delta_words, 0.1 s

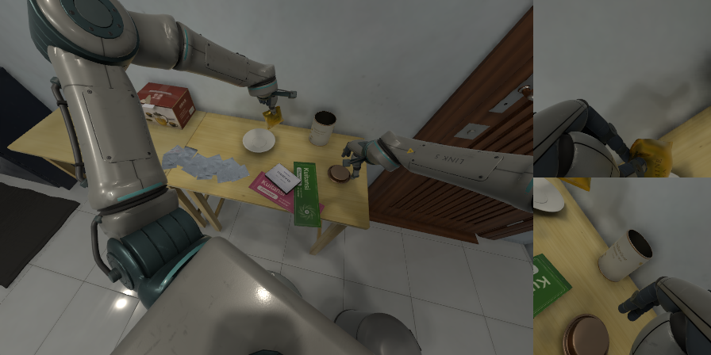R 286 522 391, 11 99 0, -3 0 100, 78, tips 15 1 122, 24 94 122, 6 94 123, -8 31 78, -18 32 70. L 17 456 600, 1 100 10, -13 10 -99, 0, tips 28 -40 121, 21 -54 120, 5 -29 74, -8 -26 67, -19 -29 66. Camera 1370, 0 84 54, 100 0 0

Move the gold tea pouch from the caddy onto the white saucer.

R right 0t500500500i500500501m500500500r500499499l500500500 L left 20 down 8 near 3 tipaway 0t495489496i500509497m500500500r499500502l502500499
